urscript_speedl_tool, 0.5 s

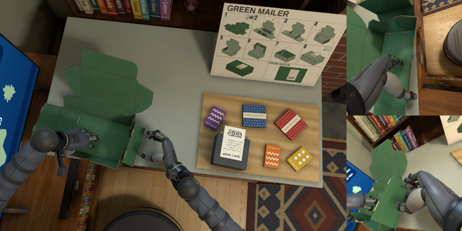R -103 959 130, -89 39 23, 28 7 96, 52, tips 15 13 124, 21 80 125, 4 80 125, -13 81 122, -27 83 109. L -359 1013 116, -38 91 -15, -83 -41 -39, 96, tips 19 4 124, 21 -104 125, 4 -122 118, -12 -107 122, -28 -103 103. Base. Camera 1214, 0 97 24, 100 0 0

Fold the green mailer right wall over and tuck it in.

speedl(in_tool([0.000, 0.000, 0.000, 0.00, 0.00, 0.00]), a=5) # right
rq_move(117) # right
set_thumb([0.000, 0.000, 0.000]) # right
set_index([0.000, 0.000, 0.000]) # right
set_middle([0.000, 0.000, 0.000]) # right
set_ring([0.000, 0.000, 0.000]) # right
set_little([0.000, 0.000, 0.000]) # right
speedl(in_tool([-0.003, 0.001, -0.002, -0.04, -0.02, 0.06]), a=5) # left
rq_move(0) # left
set_thumb([0.000, -0.009, 0.001]) # left
set_index([0.000, 0.000, 0.000]) # left
set_middle([0.000, 0.000, 0.000]) # left
set_ring([0.000, 0.000, 0.000]) # left
set_little([0.000, 0.000, 0.000]) # left
set_base([0.000, 0.000, 0.000])
